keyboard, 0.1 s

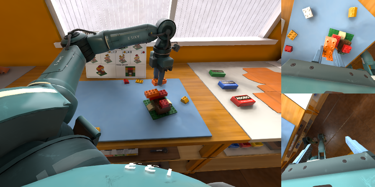R 454 115 -20, 0 100 0, 79 0 -61, 110. L 81 282 418, -1 100 0, 37 0 -93, 30. Base. Head 38 41. Camera 416, 0 66 75, 100 0 0

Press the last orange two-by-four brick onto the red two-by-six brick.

L> d8 f7 s4 x30
